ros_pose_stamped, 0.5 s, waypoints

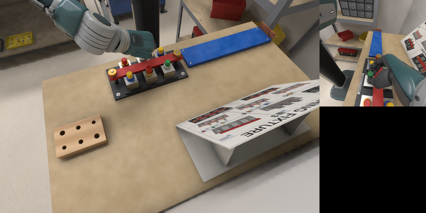R 319 -153 967, -50 10 -86, 21 98 -1, 12, tips 14 33 125, 24 61 126, 6 59 125, -10 43 56, -22 42 51. Base. Camera 757 -259 1386, -43 17 -89, 37 93 0
pose: {position: {x: 0.3186, y: -0.1534, z: 0.9672}, orientation: {x: -0.102, y: -0.959, z: -0.023, w: 0.265}}
gripper: {position: 0.0119}
thumb: {thumb_x: 0.0145, thumb_y: 0.0328, thumb_z: 0.1249}
index: {index_x: 0.0244, index_y: 0.0606, index_z: 0.1260}
middle: {middle_x: 0.0058, middle_y: 0.0588, middle_z: 0.1248}
ring: {ring_x: -0.0099, ring_y: 0.0432, ring_z: 0.0556}
little: {little_x: -0.0220, little_y: 0.0420, little_z: 0.0508}
base: {forward: 0.0000, left: 0.0000, turn_left: 0.000}

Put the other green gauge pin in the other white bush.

pose: {position: {x: 0.3185, y: -0.1532, z: 0.9598}, orientation: {x: -0.102, y: -0.959, z: -0.023, w: 0.265}}
gripper: {position: 0.0002}
thumb: {thumb_x: 0.0173, thumb_y: 0.0470, thumb_z: 0.1208}
index: {index_x: 0.0219, index_y: 0.0490, index_z: 0.1226}
middle: {middle_x: 0.0057, middle_y: 0.0556, middle_z: 0.1236}
ring: {ring_x: -0.0101, ring_y: 0.0426, ring_z: 0.0558}
little: {little_x: -0.0217, little_y: 0.0420, little_z: 0.0509}
